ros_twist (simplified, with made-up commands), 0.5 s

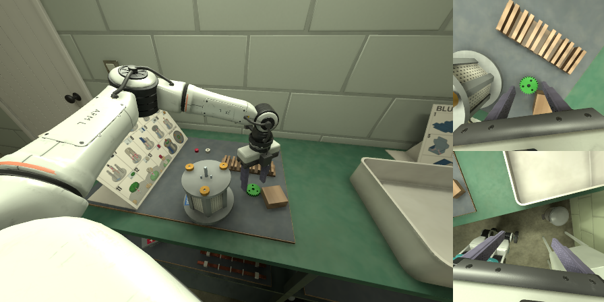R 383 -348 289, 0 0 -100, 0 -100 0, 128. L 505 157 57, 0 0 -100, 86 -50 0, 72. Head 32 38. Camera 143 46 490, 67 42 -62, 53 -85 0

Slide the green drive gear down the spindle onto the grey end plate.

right_twist: {linear: {x: 0.000, y: 0.000, z: 0.000}, angular: {x: 0.00, y: 0.00, z: 0.00}}
right_gripper: {position: 0.128}
left_twist: {linear: {x: -0.002, y: -0.005, z: -0.056}, angular: {x: 0.00, y: -0.01, z: -0.03}}
left_gripper: {position: 0.072}
head: {pan: 0.00, tilt: 0.00}
